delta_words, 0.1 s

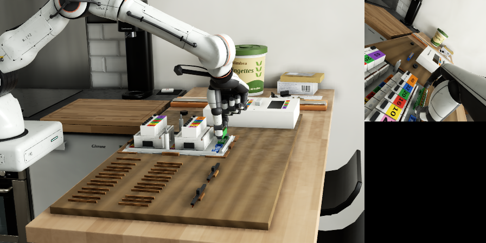R 102 481 1759, 3 100 4, 26 -4 97, 38, tips 22 25 176, 22 107 178, 9 64 89, -14 61 79, -31 59 72. Base. Camera 544, -1 25 97, 100 4 0

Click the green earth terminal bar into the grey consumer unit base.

R left 3 down 2 tipnear 4 tipright 6 close 15t502521496i501480497m500500500r499500500l501500500 B500500500
